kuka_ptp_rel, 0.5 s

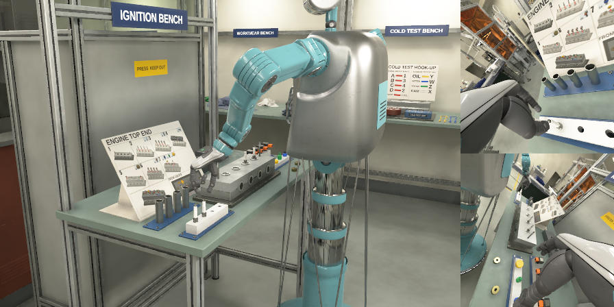R joints 52 110 -75 122 127 -42 -69, 267 -400 263, -1 0 -100, 51 86 0, 96, tips 15 -12 123, 24 105 124, 6 106 125. L joints 56 89 -106 130 8 -64 118, 286 434 128, 0 0 -100, -77 -64 0, 12, tips 15 -28 124, 15 -66 125, 6 -44 74. Torso joints 451. Base. Camera -394 1513 572, 46 -85 -25, -88 -48 0

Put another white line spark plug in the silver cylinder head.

R: PTP_REL {A1 -0.01, A2 0.04, A3 0.01, A4 0.08, A5 -0.03, A6 0.04, A7 0.04}
L: PTP_REL {A1 -1.34, A2 -1.64, A3 -0.77, A4 -2.24, A5 -1.88, A6 0.87, A7 2.03}
L: GRIP(11.5)
